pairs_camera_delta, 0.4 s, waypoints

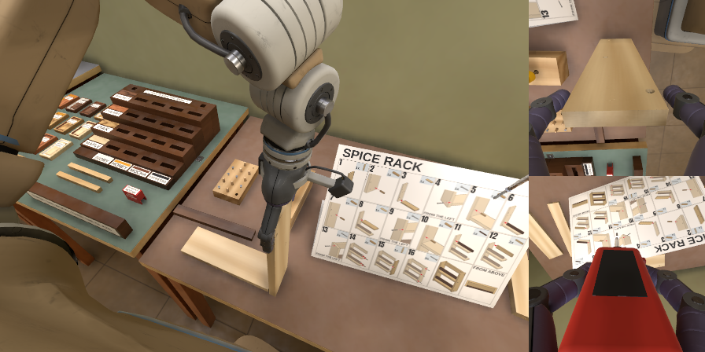R 350 -41 272, 13 49 86, -80 -46 38, 34, tips 0 -25 145, 0 26 146. L 26 72 428, -1 67 74, -39 68 -62, 88, tips 0 53 146, 0 -52 147. Base. Camera 642, 0 -67 -74

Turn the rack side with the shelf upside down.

R: position x=+2 y=+1 z=-2 rotation rx=+0.1 ry=-0.1 rz=+0.1 grip=-14 thumb thumb_x=+0 thumb_y=+39 thumb_z=-21 index index_x=+0 index_y=-54 index_z=-36 | L: position x=+5 y=+27 z=+25 rotation rx=+6.9 ry=-11.7 rz=+10.8 grip=-1 thumb thumb_x=+0 thumb_y=+0 thumb_z=+0 index index_x=+0 index_y=+0 index_z=+0 | base forward=+0 left=+0 turn_left=+0.0
